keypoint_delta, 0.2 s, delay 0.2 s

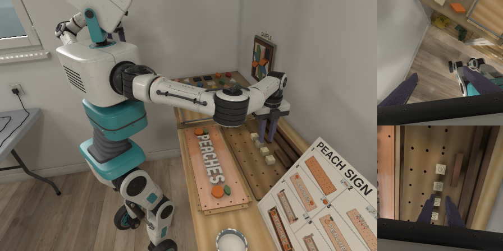R 277 574 705, 0 100 0, 99 0 14, 29. L -412 314 1221, 0 100 0, 69 0 -72, 128. Base. Camera 635, -4 56 82, 100 8 0

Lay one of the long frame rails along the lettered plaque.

R585500514502501499502500499 B500500500
